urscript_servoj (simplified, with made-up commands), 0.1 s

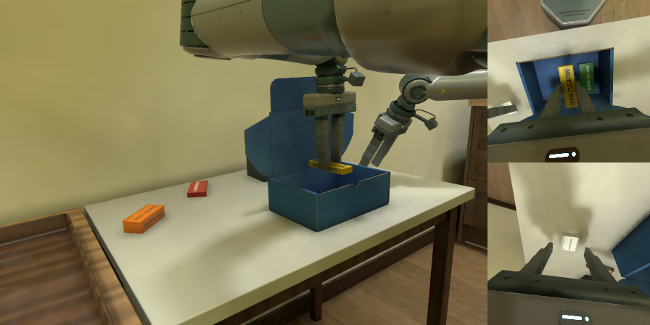R joints 69 58 -76 105 -118 66 -144, 693 -343 49, 46 10 -88, -22 98 0, 80. L joints 96 4 -97 85 96 -84 83, 594 -86 117, 0 0 -100, -6 100 0, 33. Torso joints 615. Base. Camera 11 477 322, 85 -47 -24, -50 -86 -6
right: servoj([1.2118, 1.0093, -1.3184, 1.8263, -2.0521, 1.1602, -2.5047])
right: rq_move(95)
left: servoj([1.6724, 0.0771, -1.6930, 1.4816, 1.6767, -1.4648, 1.4530])
left: rq_move(188)
set_torso([0.615])
set_base([0.000, 0.000, 0.0000])

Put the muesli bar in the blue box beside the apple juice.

left: servoj([1.6055, 0.0704, -1.7268, 1.4552, 1.6180, -1.4209, 1.4378])
left: rq_move(194)
set_base([0.000, 0.000, 0.0001])
